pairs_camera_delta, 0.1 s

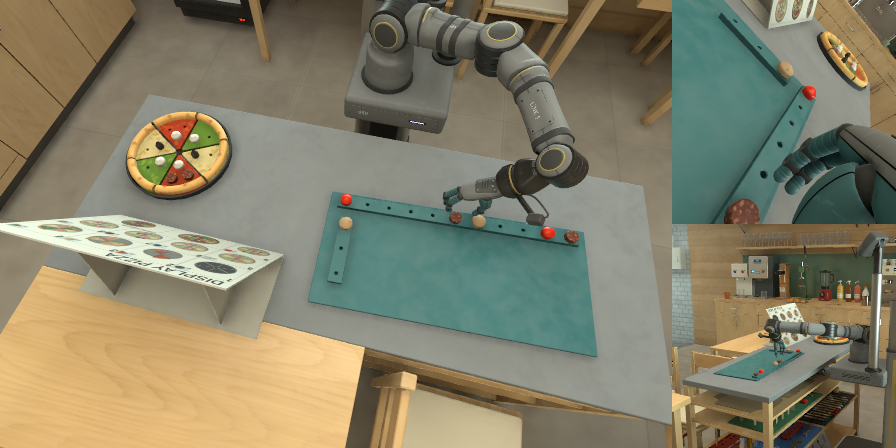R 282 -32 775, 1 42 91, -97 -21 11, 43, tips 13 12 105, 18 67 105, 3 67 105. Base. Camera 763, -1 -42 -91

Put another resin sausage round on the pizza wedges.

position x=-3 y=-1 z=+0 rotation rx=+0.0 ry=+0.2 rz=-0.1 grip=-1 thumb thumb_x=+0 thumb_y=+0 thumb_z=+0 index index_x=+0 index_y=+0 index_z=+0 middle middle_x=+0 middle_y=+0 middle_z=+0 | base forward=+0 left=-1 turn_left=+0.0
